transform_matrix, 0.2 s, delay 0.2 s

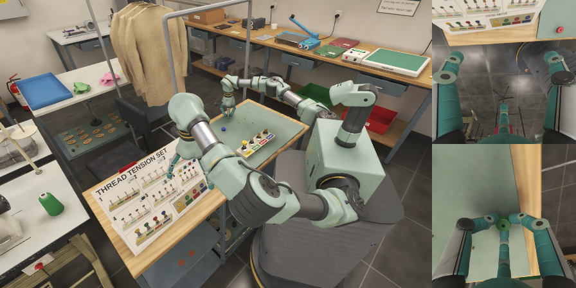R 548 -562 827, 0 0 -100, 23 -97 0, 21, tips 0 -19 146, 15 9 146, -16 10 146. L 503 214 1125, 0 0 -100, -9 -100 0, 142, tips 0 82 147, 71 -41 147, -71 -41 147. Base. Camera 306 666 1664, 20 -73 -66, -97 -24 -3
right matrix: 0.974 0.228 -0.003 0.548 0.228 -0.974 0.001 -0.562 -0.003 -0.002 -1.000 0.827; gripper: 0.021; thumb: 0.000 -0.019 0.146; index: 0.015 0.009 0.146; middle: -0.016 0.010 0.146
left matrix: 0.996 -0.092 -0.002 0.503 -0.092 -0.996 0.001 0.214 -0.002 -0.001 -1.000 1.125; gripper: 0.142; thumb: 0.000 0.082 0.147; index: 0.071 -0.041 0.147; middle: -0.071 -0.041 0.147
base: 0.000 0.000 0.000

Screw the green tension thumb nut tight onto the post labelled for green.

right matrix: 0.974 0.227 -0.003 0.548 0.227 -0.974 0.001 -0.562 -0.002 -0.002 -1.000 0.829; gripper: 0.006; thumb: 0.000 -0.007 0.142; index: 0.001 0.001 0.138; middle: -0.002 0.001 0.139
left matrix: 0.996 -0.092 -0.001 0.503 -0.092 -0.996 0.000 0.214 -0.001 0.000 -1.000 1.125
